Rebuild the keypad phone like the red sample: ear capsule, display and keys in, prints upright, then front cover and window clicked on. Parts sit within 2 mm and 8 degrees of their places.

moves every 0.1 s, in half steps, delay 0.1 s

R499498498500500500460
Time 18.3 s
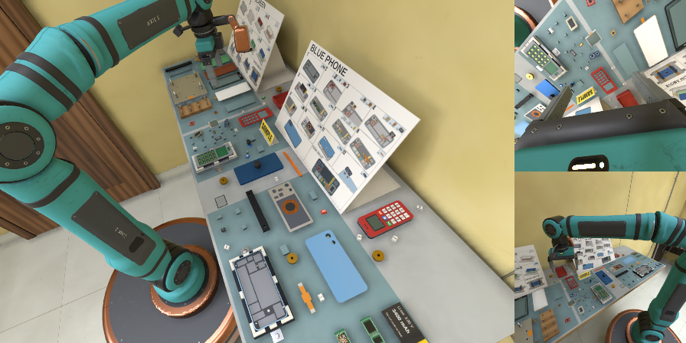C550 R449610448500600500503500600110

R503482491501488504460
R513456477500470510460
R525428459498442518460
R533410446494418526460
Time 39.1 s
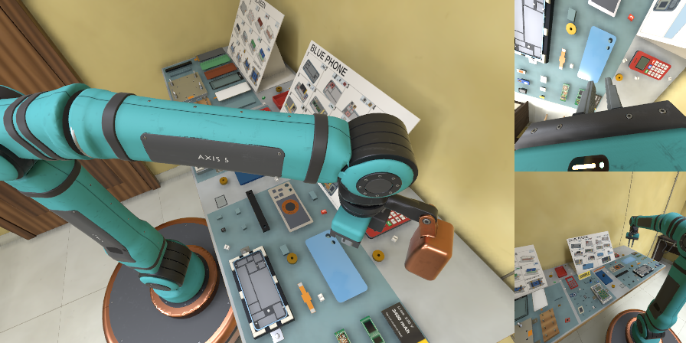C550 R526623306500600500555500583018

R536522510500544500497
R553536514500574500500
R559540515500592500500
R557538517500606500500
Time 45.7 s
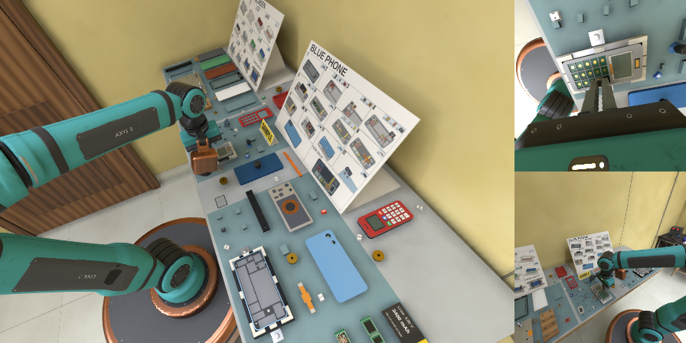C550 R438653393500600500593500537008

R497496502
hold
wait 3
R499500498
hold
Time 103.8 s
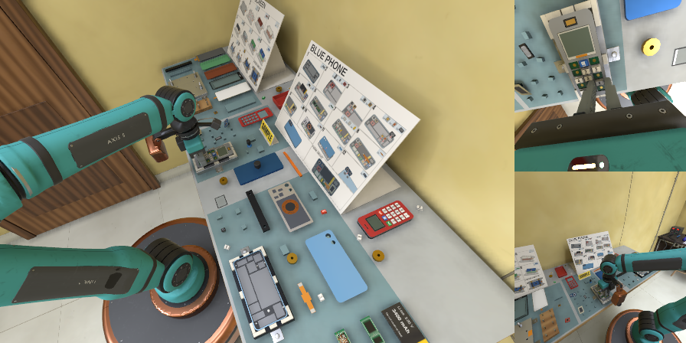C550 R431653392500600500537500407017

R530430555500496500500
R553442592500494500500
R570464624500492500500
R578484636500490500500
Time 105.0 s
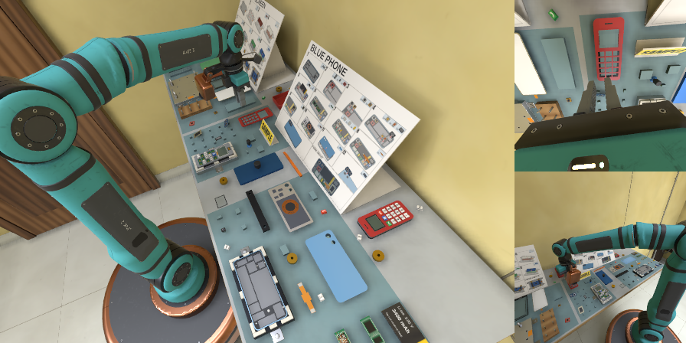C550 R467642454499600499554500416017

R573526625502490499500
R561550606
R540566569502496499500
R518566534
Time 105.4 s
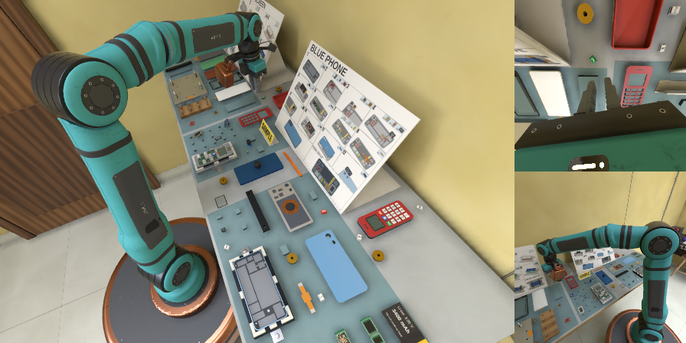C550 R477647473499600499558500418017

R505544507
hold
hold
hold
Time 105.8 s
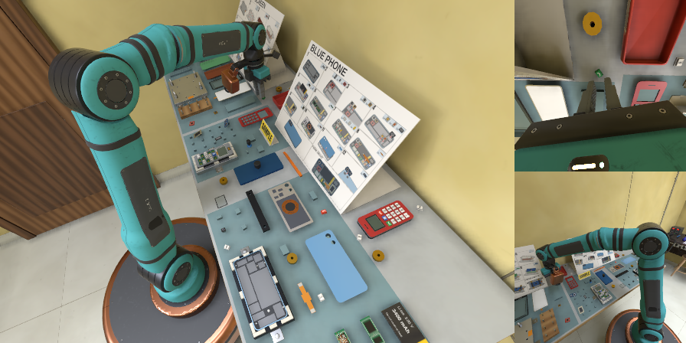C550 R479655475499600500558500419017

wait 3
R496496498
hold
hold
R499496498
hold
hold
R507504503
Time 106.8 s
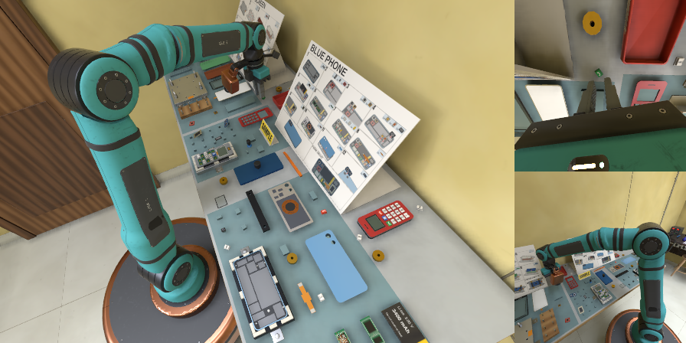C550 R479655475499600500558500419017

R512514507
R513520508
R507520503
R502512499501500497500
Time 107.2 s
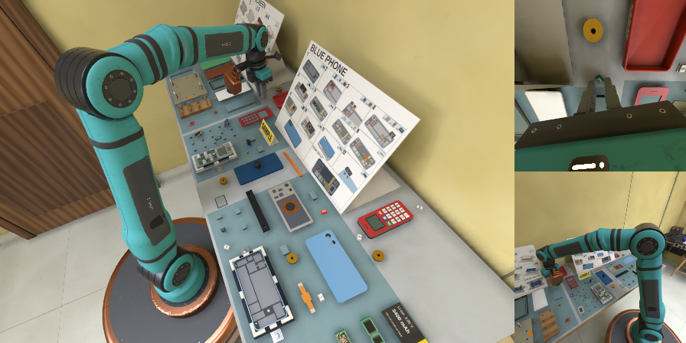C550 R481658477499600500558500419017

hold
hold
R497496499500500500500
R497496499500500500497
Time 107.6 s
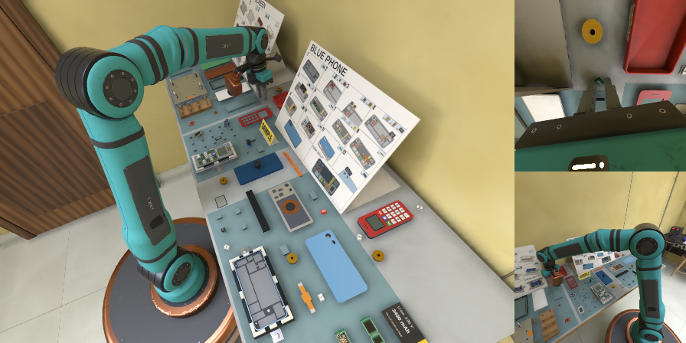C550 R481659477500600500558500419017

hold
R499496498500500500497
hold
R499498498500500500497
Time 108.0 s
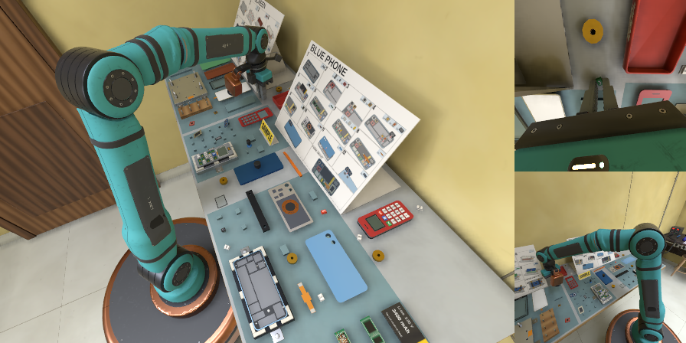C550 R481659477500600500558500419011

hold
hold
hold
R499466498500500500497
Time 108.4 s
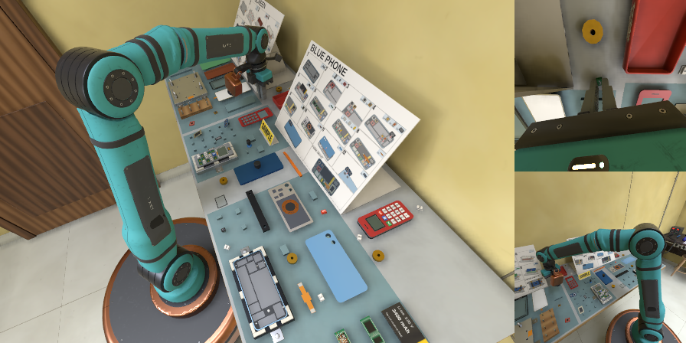C550 R481659477500600500558500419008

R497436495500504500506
R486410476500528500500
R471410454500558500500
R462430437500588500500
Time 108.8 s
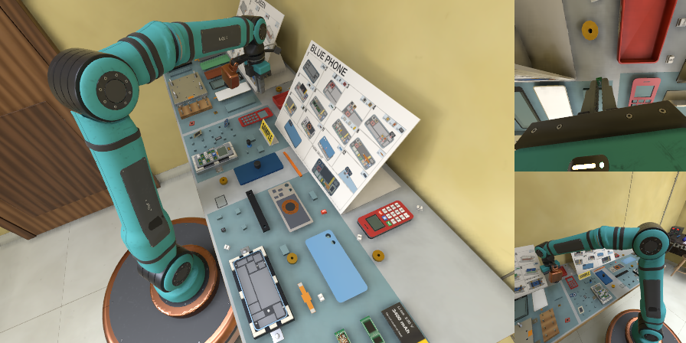C550 R479647473500600500546500411008

R457456430500606500500
R458480432500614500500
R459492433500616500500
R462496437500616500500
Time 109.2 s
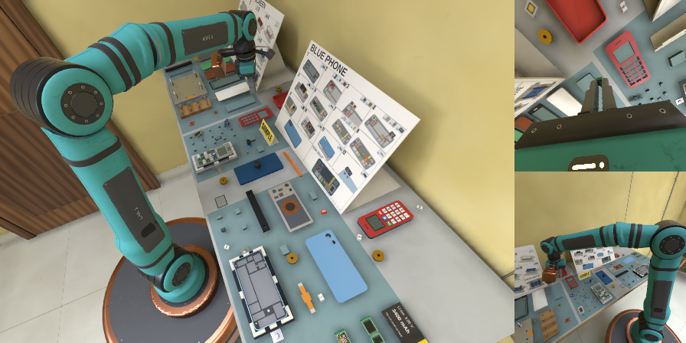C550 R472642462500600500480500402008

R464496440500616500500
R466496443500616500500
R467498445500616500500
R468498447502616499500
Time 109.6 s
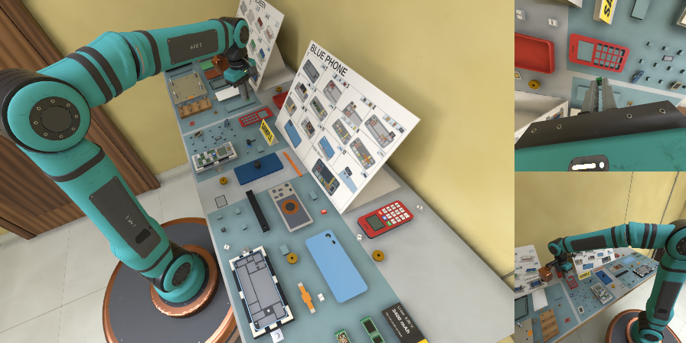C550 R467641453500600500426499432008

R468498449502616499500
R468496449500616500500
R468496449500616500500
R469498448499616498500
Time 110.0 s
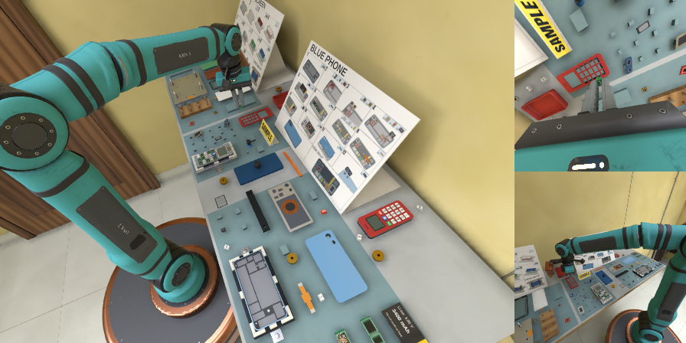C550 R462641444500600500400500497008

R469498448499616498500
R469498448500618500500
R467496448500618500500
R467496448500616500500
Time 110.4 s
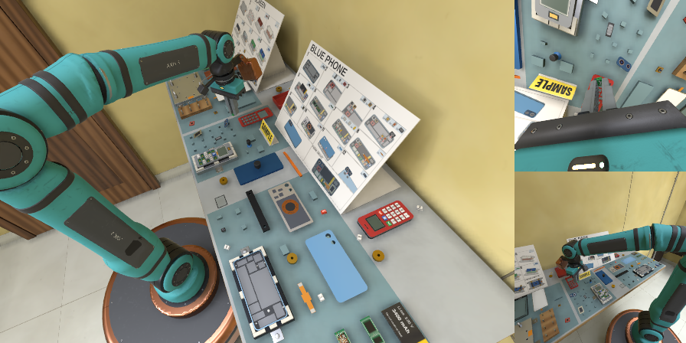C550 R457642435500600500423500564008

R467496448499616498500
R468498447500616500500
R467498445500616500500
R465498442500616500500
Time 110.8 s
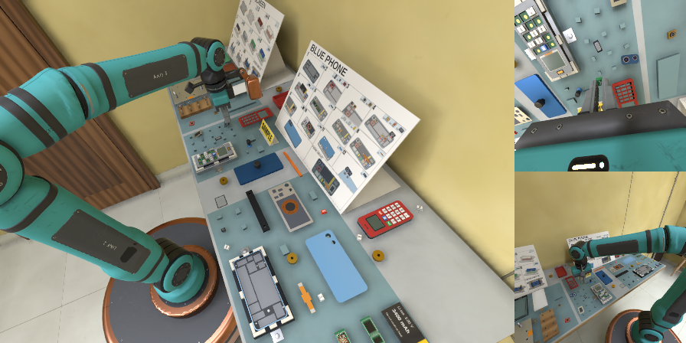C550 R451641426500600501484499599008

R464498440498616501500
R462500437498618501500
R459504433498616501500
R456518428500614500500
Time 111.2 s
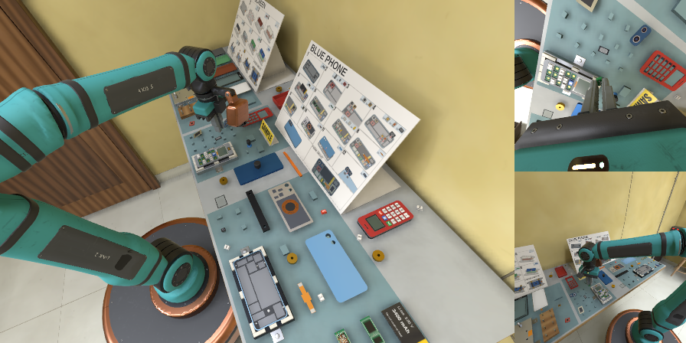C550 R444642413500600500561500579008

R456530428500606500500
R465546442498578501500
R477552463498544501500
R489544483
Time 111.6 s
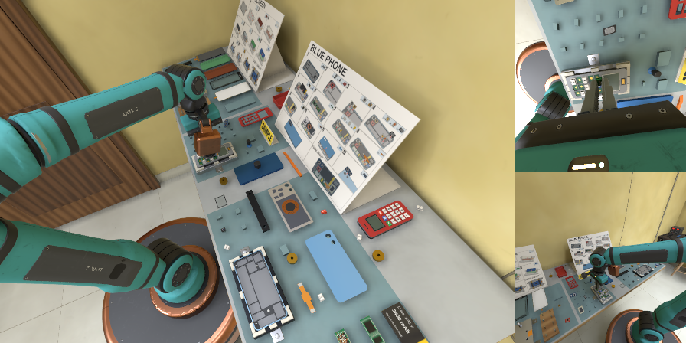C550 R438648403500600500591500541008

R494526495
hold
hold
hold
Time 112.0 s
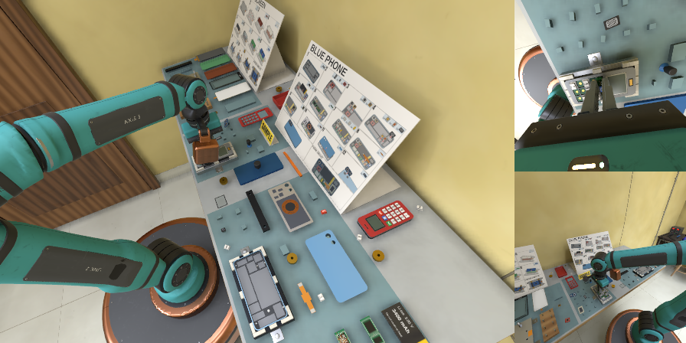C550 R438652402500600500593500537008

hold
hold
R498500501
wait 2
R499498503
R499496503
hold
R500498500
R499500498
R499502498
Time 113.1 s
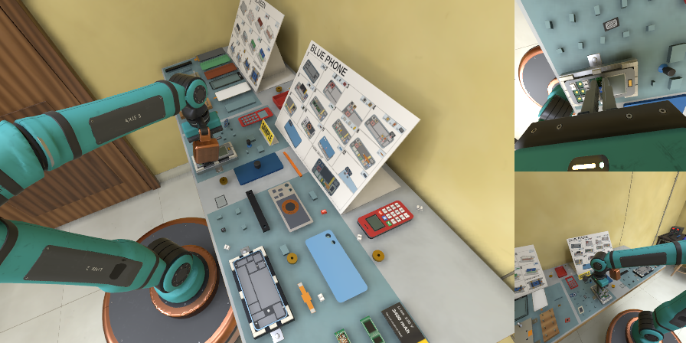C550 R438652403500600500593500537008

hold
R498500501
hold
hold
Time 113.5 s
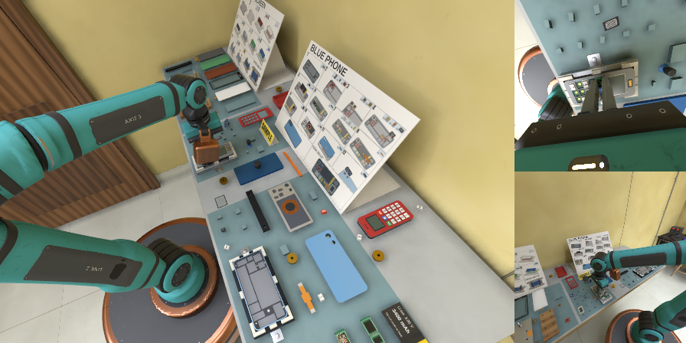C550 R438652403500600500593500537008

hold
hold
R497498499500502500510
R497498499500502500505
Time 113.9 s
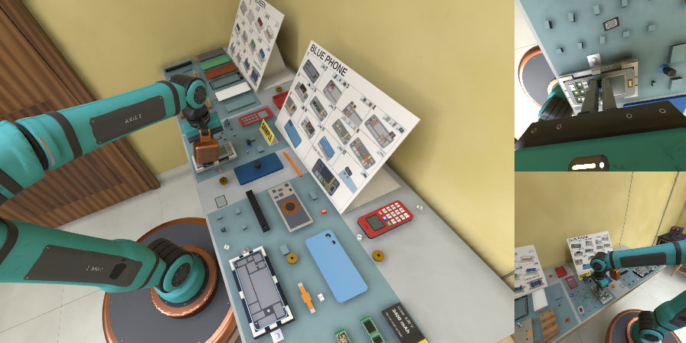C550 R438653403500600500593500537008

hold
hold
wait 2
R505472494
R517448486500500500503
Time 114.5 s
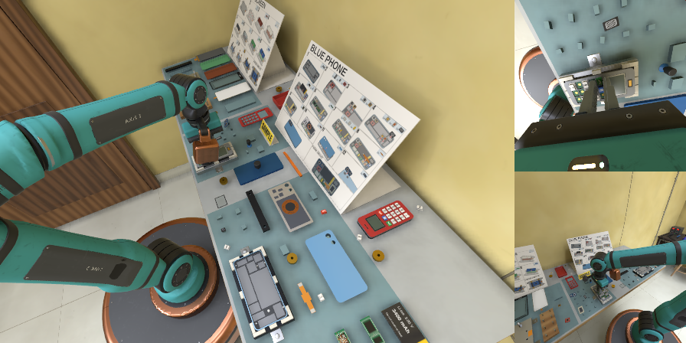C550 R438652403500600500593500537013

R549436462502502499500
R578446437500504500503
R601466417500506500500
R609482411499506498500
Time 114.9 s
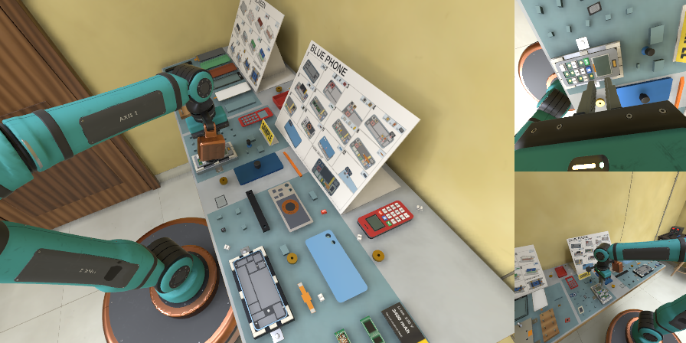C550 R447643395499600500593500535017

R614494408499506498500
R617498406499508498500
R620500403499508498500
R619500402498510497500
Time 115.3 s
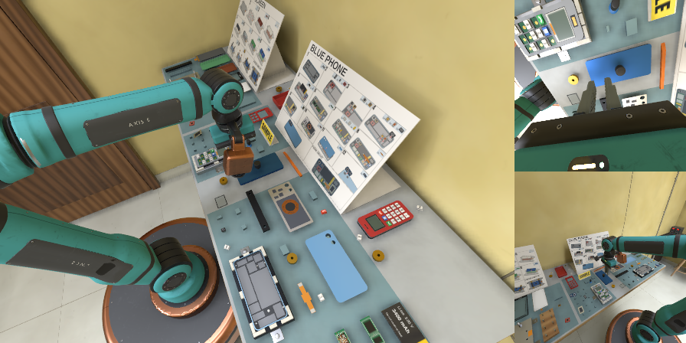C550 R470641377499600501595501531017

R619500402496510498500
R620500403496510498500
R620500403496508498500
R620500403498508497500
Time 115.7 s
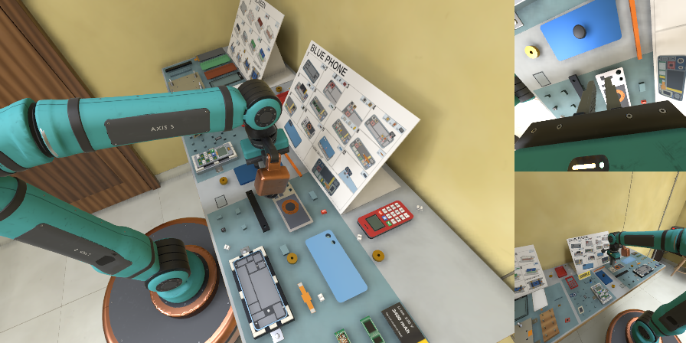C550 R489641363499600501596501526017

R618502403499508498500
R618508403499508498500
R609528411
R595552423496506498500
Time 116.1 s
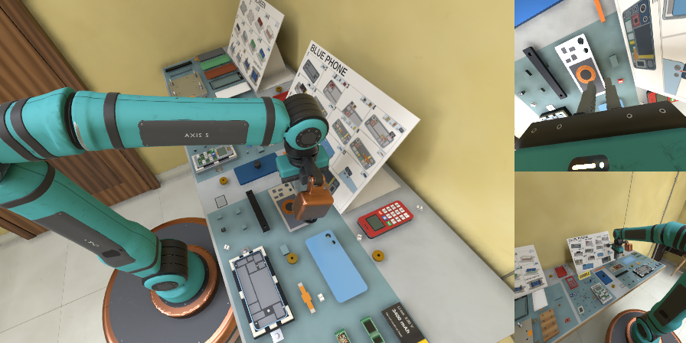C550 R512643344499600501598500522017

R563568447
R532568473
R509548492499500498500
hold
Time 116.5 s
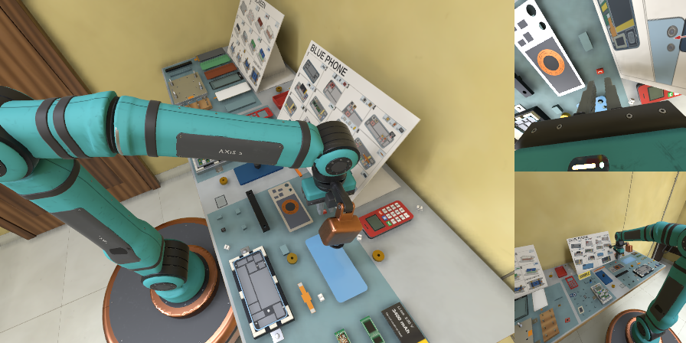C550 R521654338500600500598500520017

hold
hold
R498506508500496500500
R499514516500494500500
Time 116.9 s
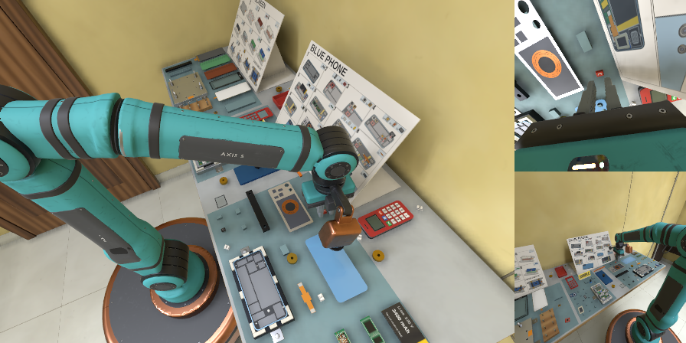C550 R521655338500600500598500520017

R499520516500494500500
R500520510
R499514503
hold
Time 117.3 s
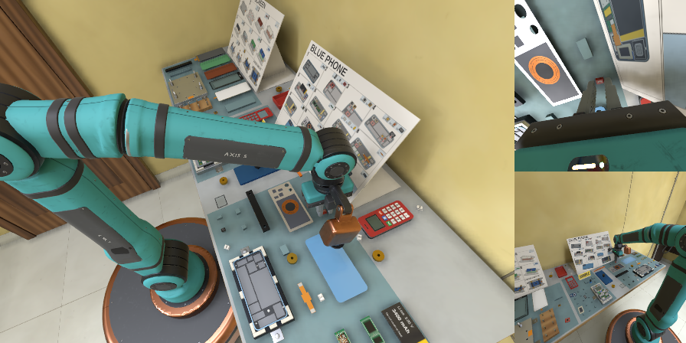C550 R521659340500600500597500523017

hold
hold
R497498499500500500497
hold
R497498499500500500497
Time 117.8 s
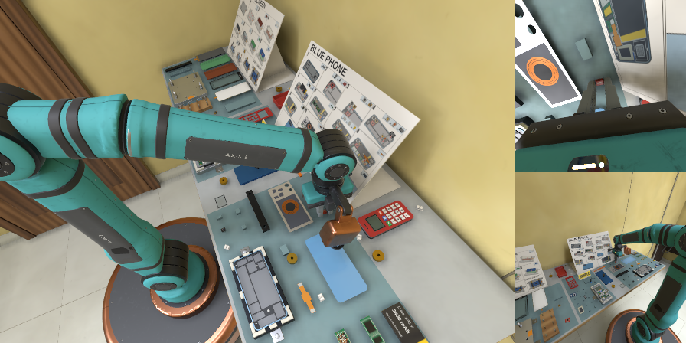C550 R521659340500600500597500523014

hold
R500498500500500500497
hold
hold
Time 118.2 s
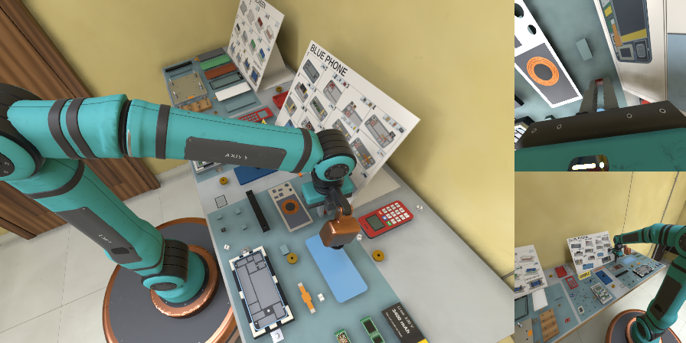C550 R521659340500600500597500523012

R497498499
hold
hold
R497468499
R494436502500496500500
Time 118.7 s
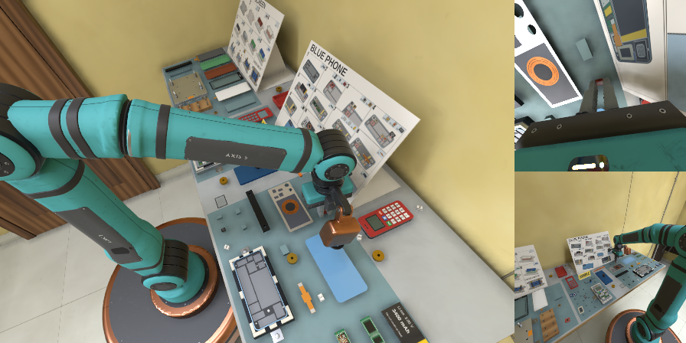C550 R521659340500600500597500523012

R471408510500474500500
R443406519500446500500
R420428528500416500500
R408458532500398500500
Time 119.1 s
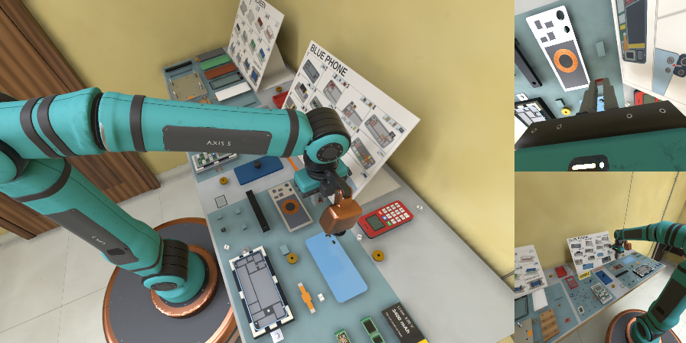C550 R513643343500600500587500548012

R408484532500390500500
R412494531500386500500
R419498526501386502500
R423498526501386502500
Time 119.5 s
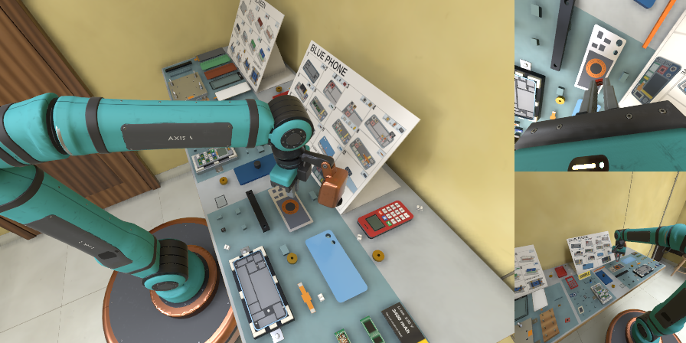C550 R499641348500600499545501590012

R428498525501386502500
R429498527502386499500
R430498526502386499500
R432498527503386501500
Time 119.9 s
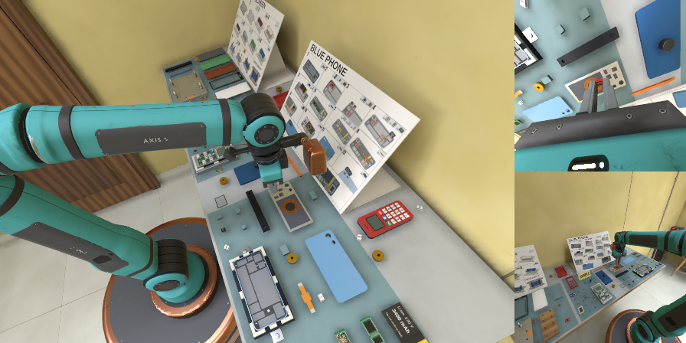C550 R485641353501600499467501595012

R434498528501386502500
R438498530501386502500
R439498532500386500500
R439498535501386502500
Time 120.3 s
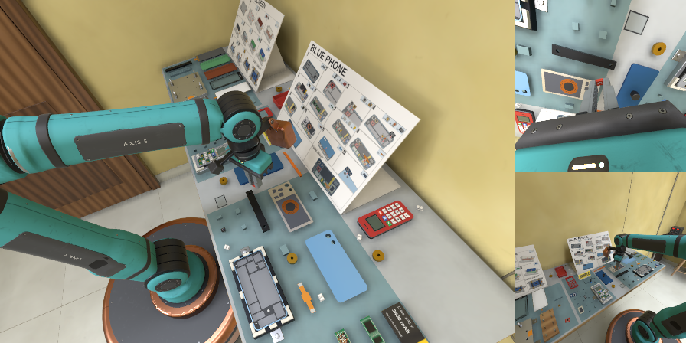C550 R475642357500600500419501558012

R440498536501386502500
R441498538501386502500
R443498541501386502500
R444498546501386502500
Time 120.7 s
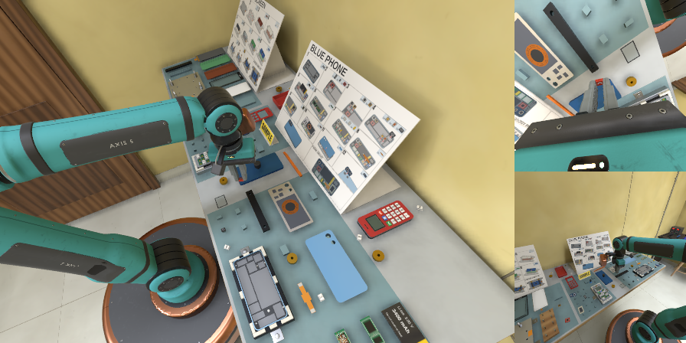C550 R465642363500600499400500491012

R445498550501386502500
R445500554501386502500
R449498559501386502500
R450498565501386502500
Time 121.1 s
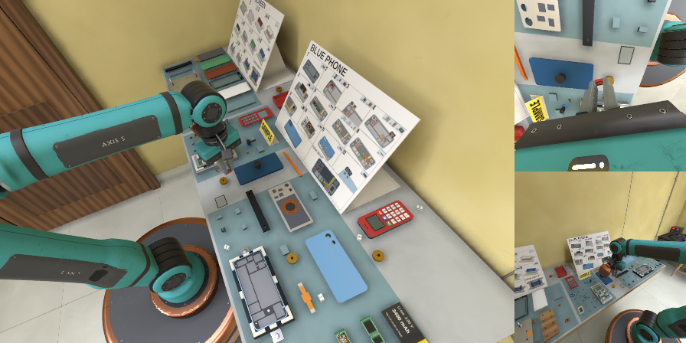C550 R454642373500600499436500423012

R450500573501386502500
R449504578501386502500
R448518584501388502500
R449534585501394502500
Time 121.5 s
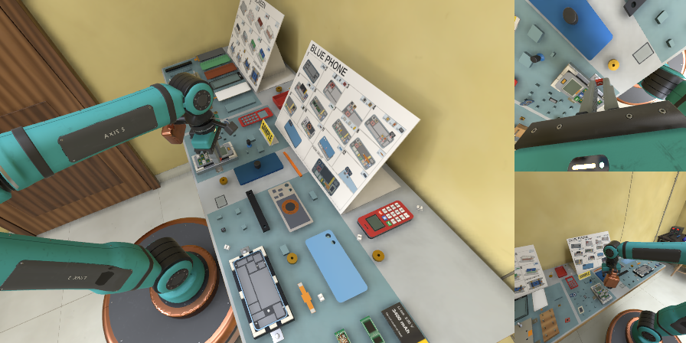C550 R446642384501600500493500400012

R460552566501424502500
R473558542501456502500
R487544521
R494526509
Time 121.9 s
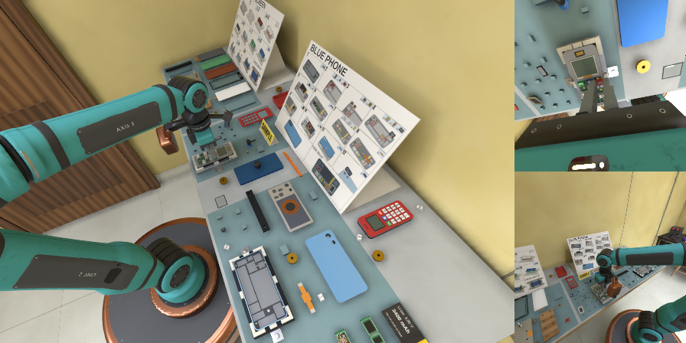C550 R440652395500600500536500407012

R498508501500498500500
hold
R498502501500500500500
hold
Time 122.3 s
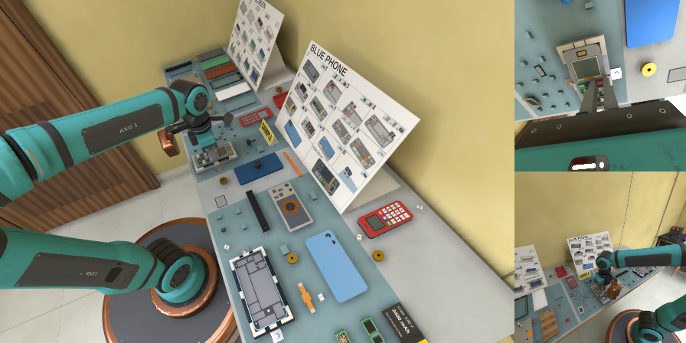C550 R440653395500600500537500407012

hold
R497498499
R497496499
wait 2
R498500501
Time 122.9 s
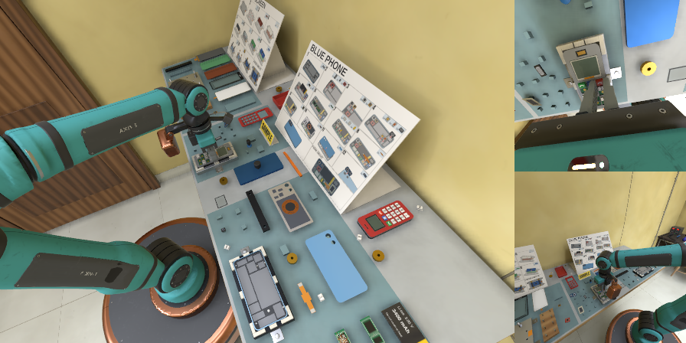C550 R440652395500600500537500407012

hold
hold
hold
R499500498500500500505
hold
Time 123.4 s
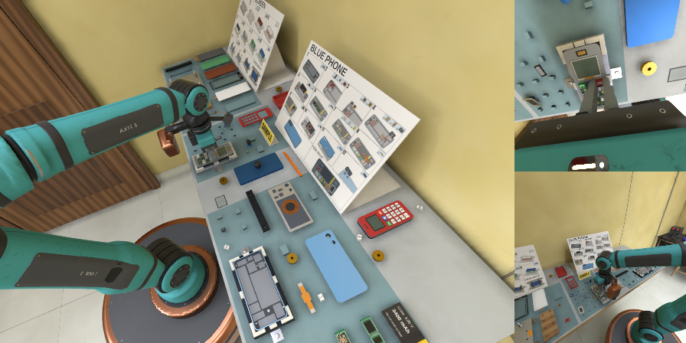C550 R439652396500600500537500407012

hold
R498498501
hold
hold
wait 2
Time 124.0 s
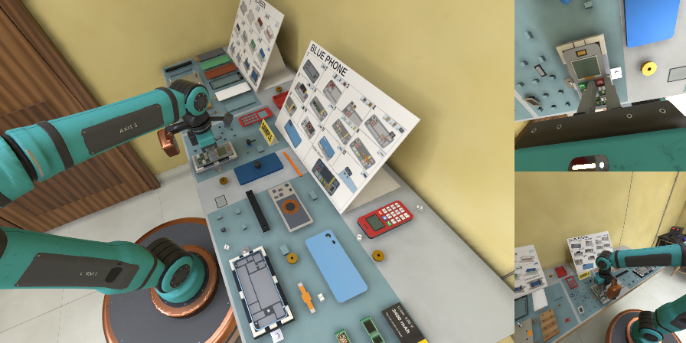C550 R440652395500600500537500407017

R504472492500504500500
R514446478500510500500
R534436447500528500500
R556446418500548500500
R570466401499566498500
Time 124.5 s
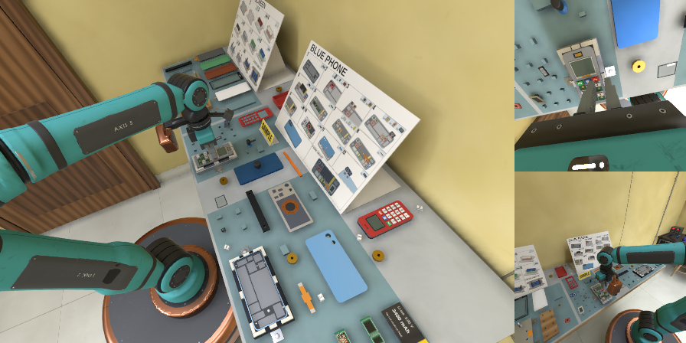C550 R443644390499600500527500404017

R574482396499576498500
R574496396499582498500
R573500397499588498500
R572500395497594499503
